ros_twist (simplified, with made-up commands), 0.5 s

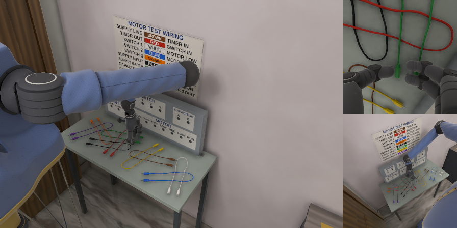R 654 -188 23, 4 -8 -100, 99 16 3, 22, tips 0 -23 158, 15 21 160, -15 21 160. Camera -417 -861 1178, 73 30 -61, 40 -91 3

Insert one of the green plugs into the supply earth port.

twist: {linear: {x: -0.004, y: -0.003, z: -0.039}, angular: {x: 0.00, y: -0.01, z: -0.01}}
gripper: {position: 0.022}
thumb: {thumb_x: 0.000, thumb_y: 0.000, thumb_z: 0.000}
index: {index_x: 0.000, index_y: 0.000, index_z: 0.000}
middle: {middle_x: 0.000, middle_y: 0.000, middle_z: 0.000}
